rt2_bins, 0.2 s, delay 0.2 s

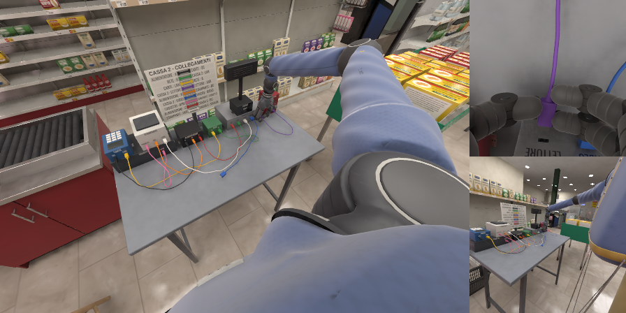R 785 -768 38, 7 3 -100, -1 100 3, 8, tips 0 -17 158, 15 12 159, -15 15 160. Base. Head -36 50. Camera 119 -56 783, 52 -38 -77, -59 -81 0

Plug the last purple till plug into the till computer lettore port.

0 133 128 128 128 128 128 255 128 128 128 128 128 128 128 128 128 128 128 128 128 128
